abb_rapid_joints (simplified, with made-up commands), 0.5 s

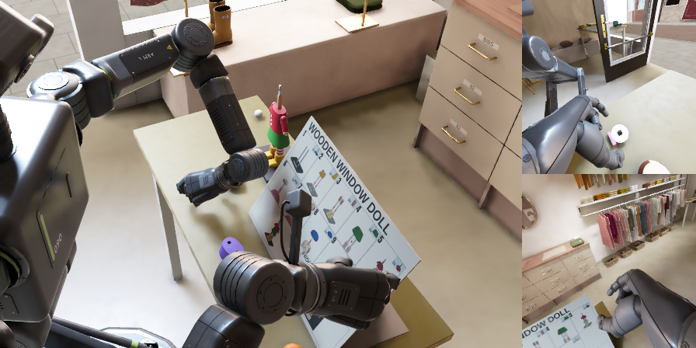R joints 85 50 -59 111 -121 65 -81, 571 -130 376, 28 71 -65, 93 -37 0, 24, tips 15 20 124, 15 74 125, 6 43 74, -10 40 66, -21 39 60. L joints 94 52 -127 107 104 -93 -106, 263 353 34, -11 47 -87, 97 23 0, 45, tips 15 -5 123, 15 -86 121, 7 -43 74, -10 -40 66, -21 -39 59. Torso joints 245. Base. Camera 424 -565 982, -1 72 -70, 100 2 1
T_ROB_R: MoveAbsJ [85.5,50.3,-59.0,110.6,-120.8,65.3,-81.2], v10, fine, tool0;
T_ROB_R: g_MoveTo 24.4;
T_ROB_R: Set_thumb [15.1,19.5,124.2];
T_ROB_R: Set_index [15.1,74.4,125.4];
T_ROB_R: Set_middle [6.4,43.5,73.8];
T_ROB_R: Set_ring [-9.6,40.2,65.8];
T_ROB_R: Set_little [-21.0,39.5,59.8];
T_ROB_L: MoveAbsJ [93.6,52.4,-126.5,107.2,103.7,-92.6,-105.7], v10, fine, tool0;
T_ROB_L: g_MoveTo 44.7;
T_ROB_L: Set_thumb [15.4,-4.9,122.6];
T_ROB_L: Set_index [15.4,-86.0,120.9];
T_ROB_L: Set_middle [6.6,-43.3,74.0];
T_ROB_L: Set_ring [-9.8,-39.9,65.9];
T_ROB_L: Set_little [-21.4,-39.1,59.3];
Set_torso [244.6];
Set_base [0.0,0.0,0.0];

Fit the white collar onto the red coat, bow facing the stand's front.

T_ROB_R: MoveAbsJ [85.6,50.3,-59.0,110.6,-120.8,65.4,-81.2], v10, fine, tool0;
T_ROB_R: g_MoveTo 24.5;
T_ROB_R: Set_thumb [15.2,19.5,124.2];
T_ROB_R: Set_index [15.1,74.3,125.3];
T_ROB_R: Set_middle [6.4,43.6,73.9];
T_ROB_R: Set_little [-20.8,39.5,59.9];
T_ROB_L: MoveAbsJ [90.2,53.2,-124.6,105.5,101.2,-92.7,-106.9], v40, fine, tool0;
T_ROB_L: g_MoveTo 29.9;
T_ROB_L: Set_thumb [15.8,-15.2,109.8];
T_ROB_L: Set_index [15.8,-77.1,109.0];
T_ROB_L: Set_middle [6.6,-43.3,74.1];
T_ROB_L: Set_ring [-9.9,-39.9,65.9];
T_ROB_L: Set_little [-21.2,-39.2,59.3];
